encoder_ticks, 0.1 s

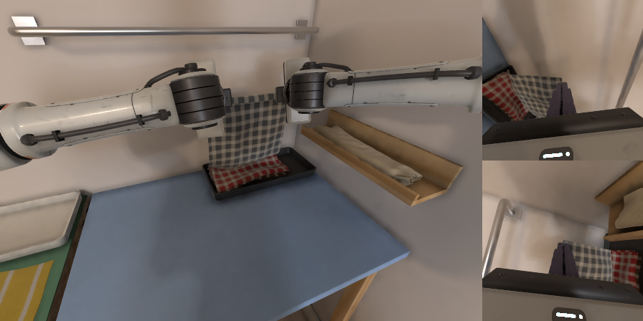R joints 118 20 -118 82 39 -54 -4, 762 -129 270, 96 -7 -26, -27 -11 -96, 3. L joints 99 22 -86 97 27 -83 -4, 678 72 275, 96 7 -28, 27 11 96, 2. Torso joints 197. Base. Head 0 32. Camera 160 0 427, 85 0 -53, 0 -100 0
3385,2281,710,2976,2493,1430,2000,3,3180,2299,1072,3155,2359,1109,2001,2,197,0,0,2048,2049,2414

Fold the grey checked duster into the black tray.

3401,2285,692,2995,2501,1430,2014,2,3179,2300,1075,3166,2363,1100,2007,0,195,0,0,2048,2049,2414
